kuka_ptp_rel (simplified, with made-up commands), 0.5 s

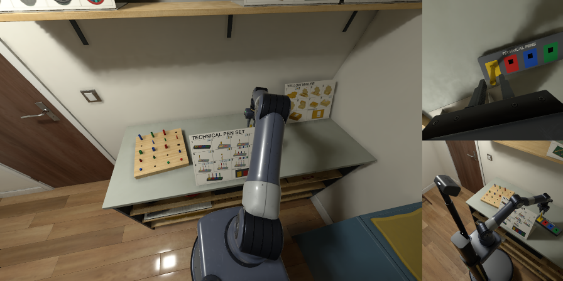R joints 21 64 43 0 73 -15, 646 -230 964, 0 -1 -100, -11 -99 1, 30. Torso joints 576. Base. Head -9 49. Camera 19 140 1598, 64 -11 -76, -16 -99 0

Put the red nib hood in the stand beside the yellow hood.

PTP_REL {A1 -5.36, A2 -5.98, A3 6.24, A4 0.02, A5 -0.29, A6 -5.82}
